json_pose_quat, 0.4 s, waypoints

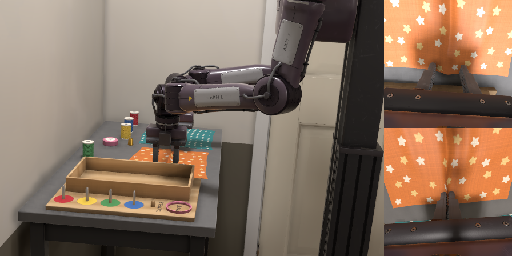R 425 -179 14, -1 1 -100, 100 4 -1, 2. L 412 41 21, 0 0 -100, -100 -5 0, 44. Base. Camera 149 1458 522, 13 -96 -26, -99 -15 6
{"right": {"position": [0.425, -0.179, 0.014], "rotation": [0.004, -0.692, -0.722, 0.001], "gripper": 0.002}, "left": {"position": [0.412, 0.041, 0.021], "rotation": [0.000, 0.725, -0.689, -0.001], "gripper": 0.044}, "base": [0.000, 0.000, 0.000]}

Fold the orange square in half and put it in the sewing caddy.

{"right": {"gripper": 0.001}, "left": {"position": [0.412, 0.041, 0.013], "gripper": 0.034}}
